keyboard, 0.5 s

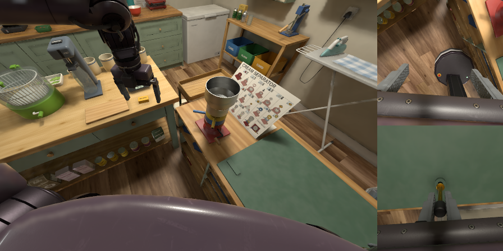R 616 587 -92, 0 100 0, 88 0 47, 17. L -172 319 359, 0 100 0, 99 0 -12, 110. Base. Camera 693, 0 81 59, 100 0 0

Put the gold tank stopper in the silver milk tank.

R> a57 r19 w70 x7
